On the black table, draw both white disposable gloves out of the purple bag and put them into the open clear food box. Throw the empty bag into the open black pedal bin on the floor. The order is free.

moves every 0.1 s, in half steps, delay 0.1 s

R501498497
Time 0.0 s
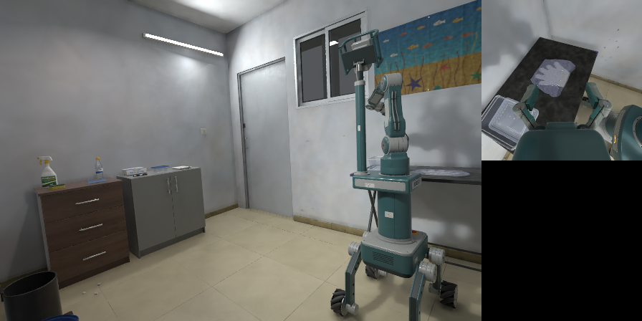C506 R785481675583548472467503406070

R512506501499496503500
R528520507495490504500
R547538510491484509500
R564554513488478512497
R573564513487474515500
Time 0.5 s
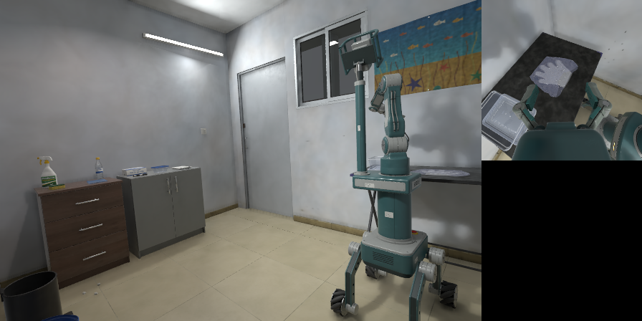C506 R793487678583551477475497403069

R572568511487472515500
R572570505487472515500
R569572500487470515497
R567574496490470516500
R564576491493470517500
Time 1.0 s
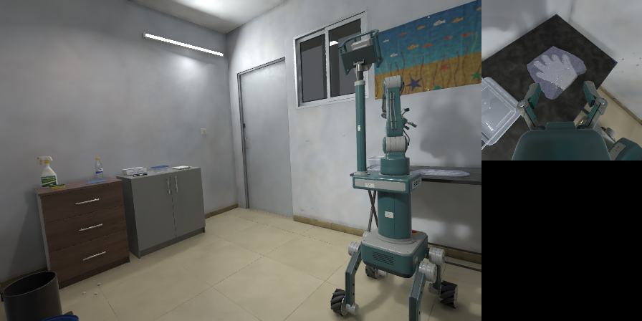C506 R812507680579560491501483401064

R560576486493468517500
R556576482493468517500
R549576478494468516500
R547576473499468516496
R541574469501468515500
